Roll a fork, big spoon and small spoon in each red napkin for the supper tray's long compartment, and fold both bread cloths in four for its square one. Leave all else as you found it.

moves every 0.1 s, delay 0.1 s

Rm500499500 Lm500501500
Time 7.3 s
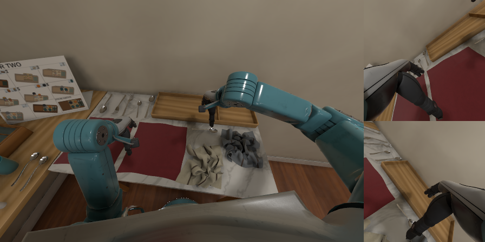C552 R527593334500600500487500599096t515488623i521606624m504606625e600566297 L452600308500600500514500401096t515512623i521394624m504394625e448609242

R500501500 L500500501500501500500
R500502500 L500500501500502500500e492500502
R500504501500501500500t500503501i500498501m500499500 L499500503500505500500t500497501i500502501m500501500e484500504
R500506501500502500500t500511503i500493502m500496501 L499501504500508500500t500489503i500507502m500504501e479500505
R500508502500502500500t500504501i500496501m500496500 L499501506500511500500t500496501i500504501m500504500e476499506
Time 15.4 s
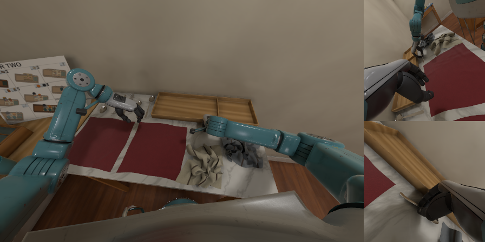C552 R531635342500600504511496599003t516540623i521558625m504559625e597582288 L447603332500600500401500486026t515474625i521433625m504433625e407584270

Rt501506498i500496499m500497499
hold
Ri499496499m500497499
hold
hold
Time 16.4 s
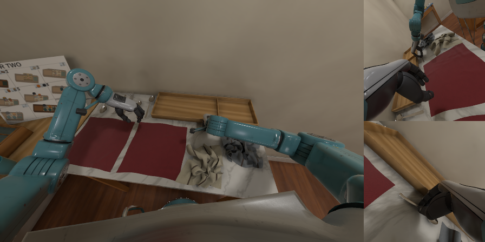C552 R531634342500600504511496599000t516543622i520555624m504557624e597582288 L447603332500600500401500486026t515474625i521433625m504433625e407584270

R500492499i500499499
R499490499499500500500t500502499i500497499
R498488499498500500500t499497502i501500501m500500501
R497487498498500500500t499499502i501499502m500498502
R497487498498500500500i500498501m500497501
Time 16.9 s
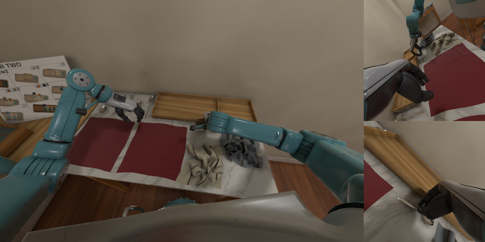C552 R530628341500600502511498599000t515540624i521555625m504556625e597580289 L447603332500600500401500486026t515474625i521433625m504433625e407584270

R498490498498500500500t500503500i500495500m500495500
R498493499i500497499m500499499
R499496500499500500500t501507498i500495498m500498499
Rt501511496i499492497m500497499
Rt500504499i499497499m500499500
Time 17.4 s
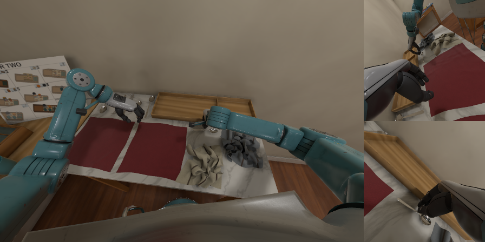C552 R530625340500600500511500599000t515543624i522552625m504552625e596579291 L447603332500600500401500486026t515474625i521433625m504433625e407584270

hold
R500501500t501503499
R501502500501500500500i500497499
R501505500502500500500t501501499i500499499m500501500
R502507501502499500500t501498500i500501499m500502500
R502508501503499500500t501491500i500508500m500508500
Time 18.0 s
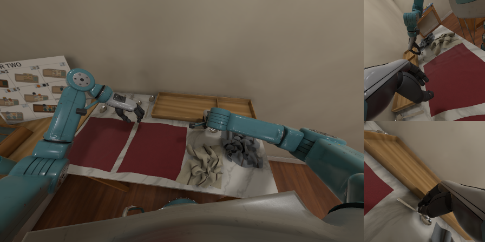C552 R530626340500600502511498599000t515542624i521553625m504552625e596580290 L447603332500600500401500486026t515474625i521433625m504433625e407584270

R502508501503499500500t501496500i500503500m500503500
R502508501503500499500t500492500i500507500m500507500
R502508501502500499500t500497500i500502500m500503500
R501508500t500494500i500505500m500506500
R501508501501500500500
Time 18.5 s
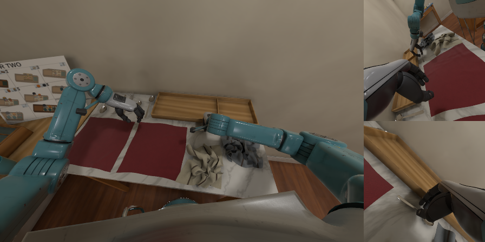C552 R531631341501600506510494599012t515534624i521560625m504560625e597581288 L447603332500600500401500486026t515474625i521433625m504433625e407584270

R501508500
R500508500
R500507500
R500506500
R500505500
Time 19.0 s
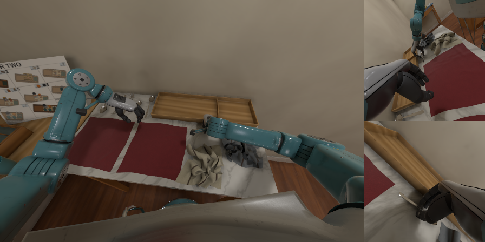C552 R531634341501600507510493599017t515531624i521562625m504563625e597583287 L447603332500600500401500486026t515474625i521433625m504433625e407584270

R500503500
R500502500
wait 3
Rt501504499i500497499m500499500
Rt501508498i500495498m500498499
Rt501506499i500496499m500499500
R500501501499500500500t500506499i500497500m500498500
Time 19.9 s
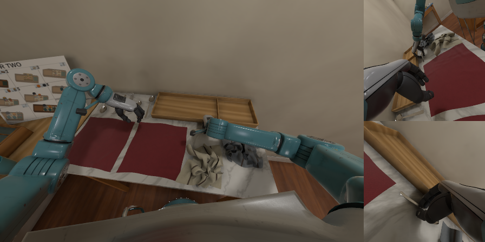C552 R531635341501600507510493599013t515533623i521560624m504562625e597583287 L447603332500600500401500486026t515474625i521433625m504433625e407584270

Rt500501500i500500501m500499500
Rt500504499i500498499m500498499
Rt500504499i500496499m500498499
hold
R500500501
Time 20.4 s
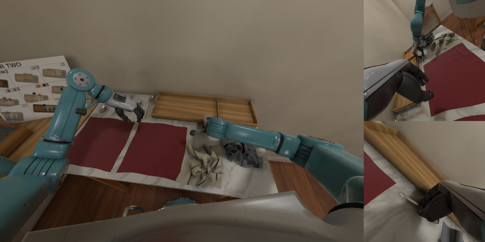C552 R531636341501600506510494599005t516539622i521557624m504560624e597583287 L447603332500600500401500486026t515474625i521433625m504433625e407584270

Rt501504499m500498500
hold
hold
Rt501504499i499496499
Rm500498500
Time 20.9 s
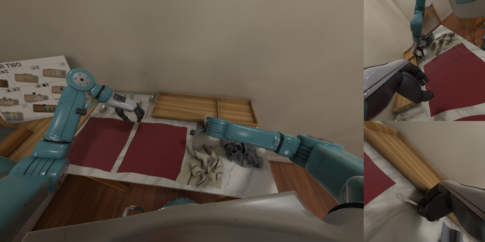C552 R531636342501600506510494599003t515539622i521556624m504559624e597583287 L447603332500600500401500486026t515474625i521433625m504433625e407584270

hold
Rt501505499
R500500500499500500500i500496499
Rm500498499
Rt501506498m500497499
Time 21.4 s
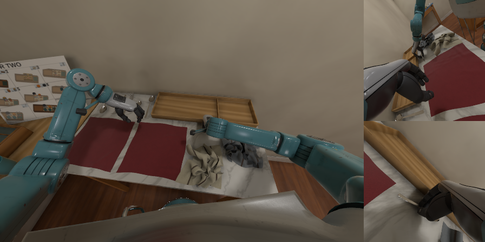C552 R531636342501600505510495599003t515539623i520556624m504558625e597583287 L447603332500600500401500486026t515474625i521433625m504433625e407584270

Ri500495498
R500499500
R500498500
R500495500
R500493500
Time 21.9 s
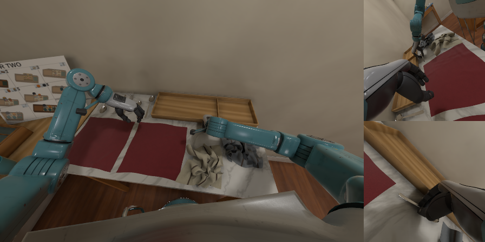C552 R531635341501600505510495599002t515539623i521556624m504557625e597583287 L447603332500600500401500486026t515474625i521433625m504433625e407584270

R500492500
R500491500
R500491499
R500490499
R499488498499500500500e502494505
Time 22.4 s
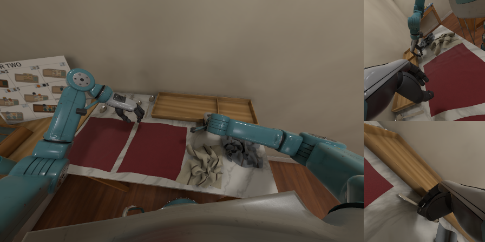C552 R531631341501600505510495599002t515539623i521556624m504557624e597582288 L447603332500600500401500486026t515474625i521433625m504433625e407584270

R498487497498500500500
R498486497498500500500
R498486497498500501500
R498486497498500501500
R499487497498500500500
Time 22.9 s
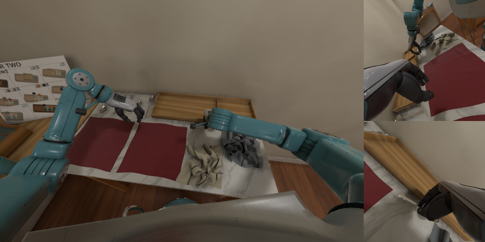C552 R530624340500600502510498599002t515539623i521556624m504557624e598579290 L447603332500600500401500486026t515474625i521433625m504433625e407584270

R499491498
R499494499499500500500
hold
hold
hold
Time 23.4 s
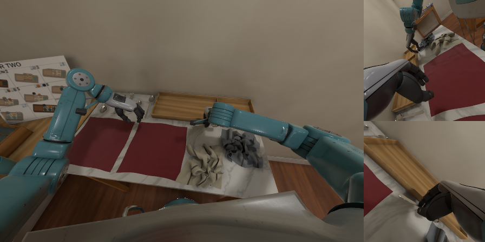C552 R530620339500600500510500599002t515539623i521556624m504557624e597578291 L447603332500600500401500486026t515474625i521433625m504433625e407584270

B501502499
B503509496
B506519493
B509529489
B511538485
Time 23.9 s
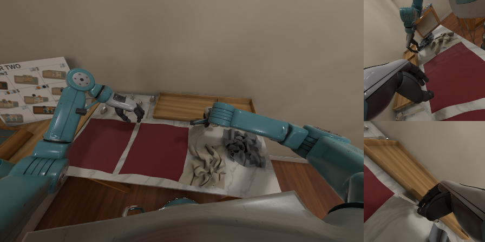C552 R530620339500600500510500599002t515539623i521556624m504557624e598578291 L447603332499600500401499486026t515474625i521433625m504433625e408584270

B514546482
B516552480
B518557478
B520561476
B520563475
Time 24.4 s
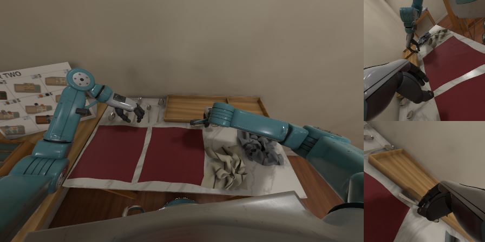C552 R530620339500600500510500599002t515539623i521556624m504557624e597578291 L447603332500600500401500486026t515474625i521433625m504433625e407584270

B520563475
B520561476
B519558477
B517554478
B515549480
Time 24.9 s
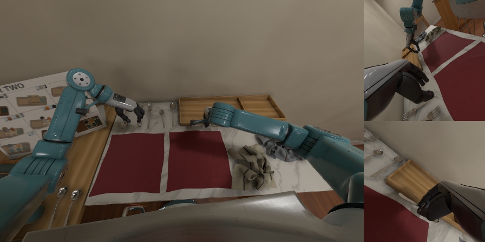C552 R530620339500600500510500599002t515539623i521556624m504557624e600578291 L447603332500600500401500486026t515474625i521433625m504433625e410584269

B513542483
B510534487
B508524491
B505514494
B502505498
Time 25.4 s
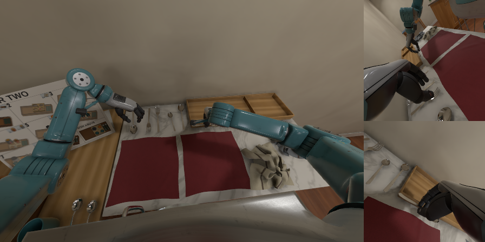C552 R530620339500600500510500599002t515539623i521556624m504557624e598578291 L447603332500600500401500486026t515474625i521433625m504433625e408584270

hold
hold
hold
hold
Rt501507498i500496499m501497499 L498502502
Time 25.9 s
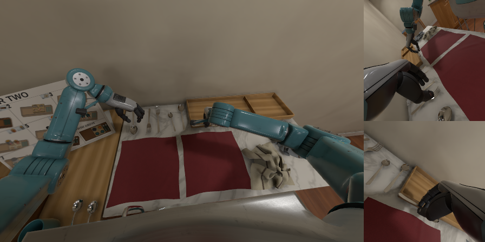C552 R530620339500600500510500599002t515539623i521556624m504557624e597578291 L447603332500600500401500486026t515474625i521433625m504433625e407584270

L496505504502499500500i500501500
L493509509503497501500
L490514512504496501500t500499500m500499500
L487517516505496501500m500501500
L485519518506495501500i500501500
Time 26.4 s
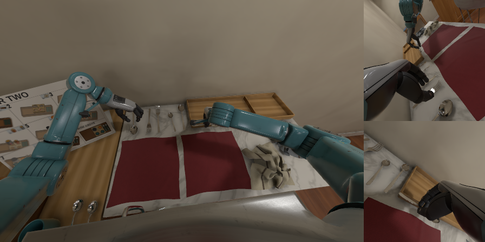C552 R530620339500600500510500599002t516540623i521556625m505557625e597578291 L443608336499600504402500482025t515473624i521433625m504433625e407585269

L484520519506495501500t500496499i500503499m500501500
L484521518506495501500t500499500i500501500m500501500
L486520517506495501500
L488520516505496501500
L491520515503497501500
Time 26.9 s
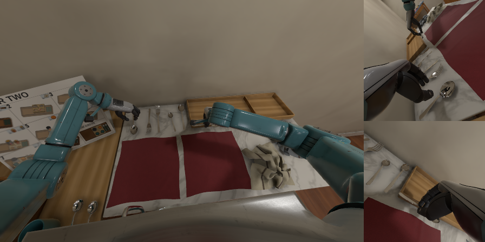C552 R530620339500600500510500599002t516540623i521556625m505557625e597578291 L435619346496599514404500473022t515471624i521435625m504434625e406586268

L494520513502499501500
L496519511
L496518509
L497515507
L499513504
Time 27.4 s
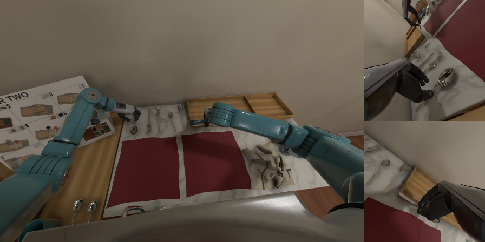C552 R530620339500600500510500599002t516540623i521556625m505557625e597578291 L432629352495599516404500472022t515472624i521435625m504434625e409585271

L500510502
L500509501
L500508500
L500506500
L500504500
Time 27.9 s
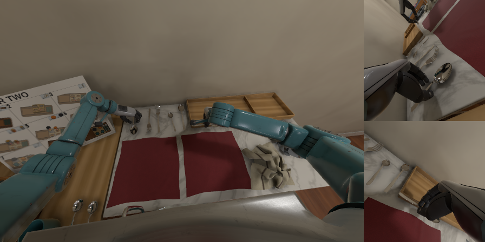C552 R530620339500600500510500599002t516540623i521556625m505557625e597578291 L432634353495599516404500472022t515472624i521435625m504434625e411585272

L500503500
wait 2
Lt500498500i500502500m500502500
Lt500497499m499500500
Lt500493499i500504499m500501500
Lt501490497i500507498m500503499
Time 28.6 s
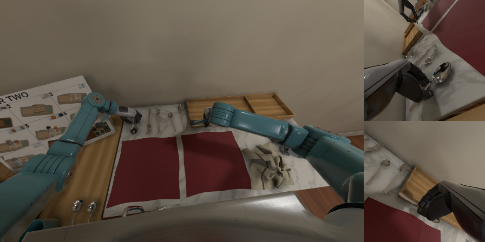C552 R530620339500600500510500599002t516540623i521556625m505557625e597578291 L432635353495599517404500472019t515470624i521436625m504435625e411586272

Lt500495499i500504499m500502500
Lt500495498i500504499m500503499
Lt499505502i500498501m500500501
Li500497501
Lt500501500i500499500m500501500
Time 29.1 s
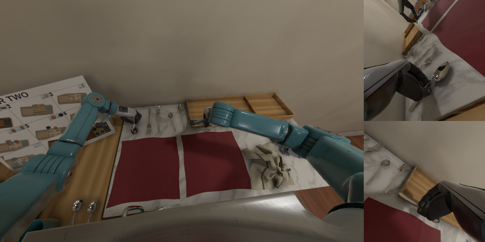C552 R530620339500600500510500599002t516540623i521556625m505557625e597578291 L432635353495599516404500472010t515464623i521441624m504437625e411586272

Lt500501501i500499501m500501500
Rt502507498 Lt501497500i500502500
Lt501494498i500504499m500502499
Lt501491497i500506498m500503499
Lm500503499
hold
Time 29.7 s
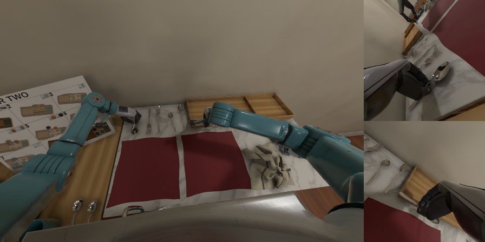C552 R530620339500600500510500599002t517540623i521556625m505557624e597578291 L432635353495599516404500472002t516459622i521444624m504440624e411586272

Lt500501500i500499500
Lt499504502i500497501m500499501
hold
hold
Lt500499500i500501500m500501500
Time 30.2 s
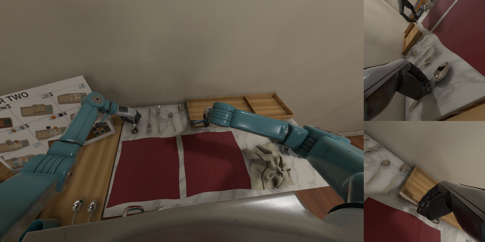C552 R530620339500600500510500599002t517540623i521556625m505557624e597578291 L432635353495599517404500472006t515462623i521442624m504440625e411586272

Lt500497499i500502500
Lt500498501i500502501m500504500
Li500502501m500504500
Li500503501m500504500
Lt500502500i500505500m500499500
Li500505500m500498500
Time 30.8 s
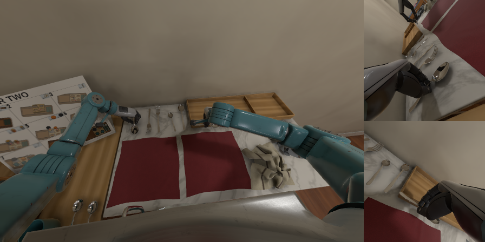C552 R530620339500600500510500599002t517540623i521556625m505557624e597578291 L432635353495599517404500472002t515461625i521444626m504443625e411586272

Lt500495499i500502499m500501500
Lt501490498i500504498m500504499
Lt501487496i499505497m500505498
Lt501491497
Lt501492497m500503499
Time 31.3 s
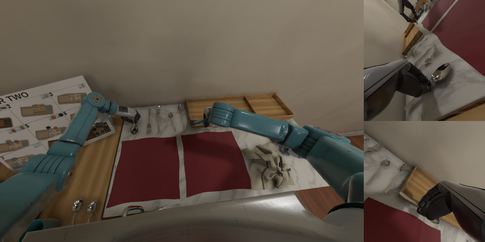C552 R530620339500600500510500599002t517540623i521556625m505557624e597578291 L432635353495599516404500472000t515457624i521447625m504445625e411586272

Rt500507498i499494498
Lm500501500
hold
hold
hold
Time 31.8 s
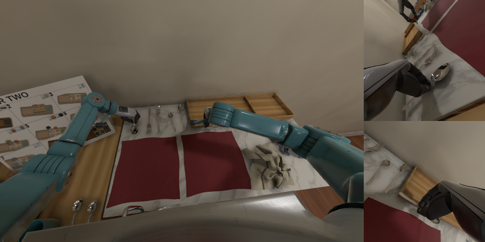C552 R530620339500600500510500599002t516539624i521556625m505557624e597578291 L432635353495599516404500472000t515456623i520447625m504447624e411586272

L500499500
L500498500
L500496500
L500495499
L500494499
L500494498
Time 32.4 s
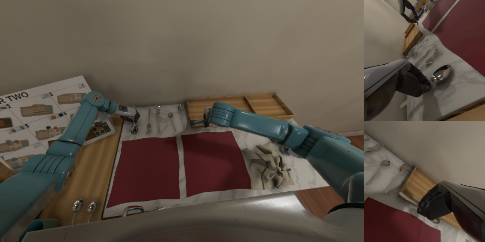C552 R530620339500600500510500599002t516539624i521556625m505557624e597578291 L432633353495598517404500472000t515456623i520447625m504447624e411586271

L500494498
L501494497
L502494496
L501494496
L501495497
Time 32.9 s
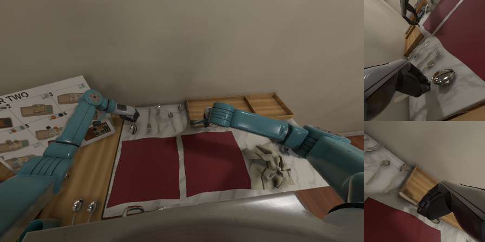C552 R530620339500600500510500599002t516539624i521556625m505557624e597578291 L432630352495598517404500472000t515456623i520447625m504447624e410586270

L501497498
hold
hold
Rt500508497
hold
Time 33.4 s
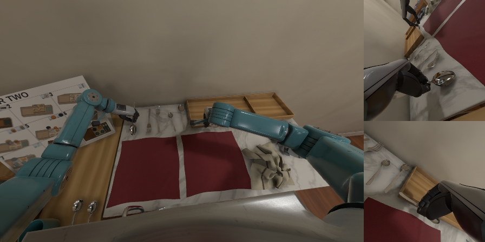C552 R530620339500600500510500599002t516539624i521556625m505557624e597578291 L432629351495599516404500472000t515456623i520447625m504447624e409586269

hold
L500501501
L500502501
L500504501499499499500
L500506502498500499500
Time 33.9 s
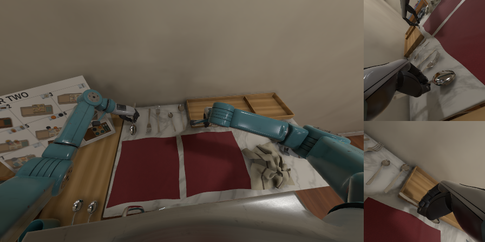C552 R530620339500600500510500599002t516540623i521556625m505557625e597578291 L432630351495599516404500472000t515456623i520447625m504447624e409586270

L499506502498500500500
L499506502498500500500
L499506501498500500500
L500505501498500499500
L500504501t501496499i500503499m500499500
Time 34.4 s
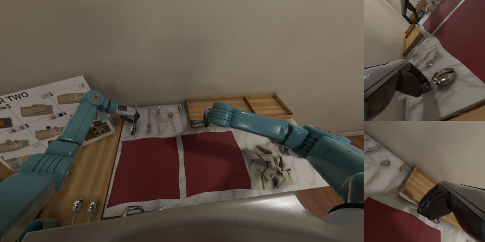C552 R530620339500600500510500599002t516540623i521556625m505557625e597578291 L432633352496599512404500472000t515456623i520447625m504447624e411585272

Lt501503500i501499500m500497501
Lt500509501i501494500m500494501
Lt500509501
hold
Lt500504500i500497500m500498500
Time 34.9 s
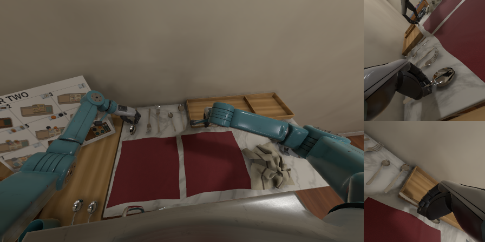C552 R530620339500600500510500599002t516540623i521556625m505557625e597578291 L432634352497599512404500471008t515464624i521442625m504441625e411585273

Lt500503500i500497500m500497500
hold
hold
Lt501502500i500498500m500498500
hold
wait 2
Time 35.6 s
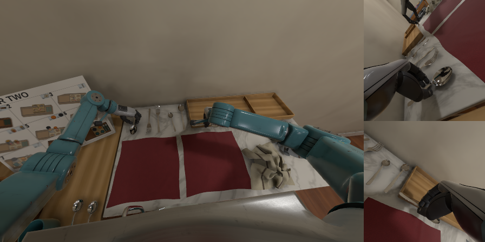C552 R530620339500600500510500599002t516540623i521556625m505557625e597578291 L432634352497599512404500471017t515469624i521437625m504437625e411585273

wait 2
L501500499500502500500
L501500499500504500500
L501501500500506500500
L501501500500507500500t500498500i500501500m500502500
L501500500500506500500i499500500m500501500
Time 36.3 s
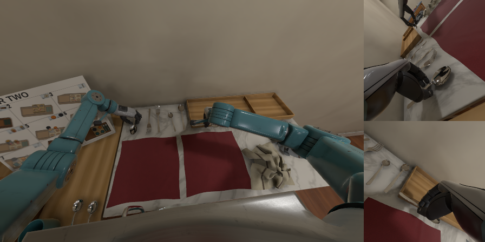C552 R530620339500600500510500599002t516540623i521556625m505557625e597578291 L433634352498599512403500478017t515469624i521437625m504437625e412584274

L500500500500504500500t500494498i499503499m500502499
Lt499500500i500499500m500499500
Lt500497499i500501500m500501500
Lt500495499i500503500m500502500
Lt500499501i500503501m500504501
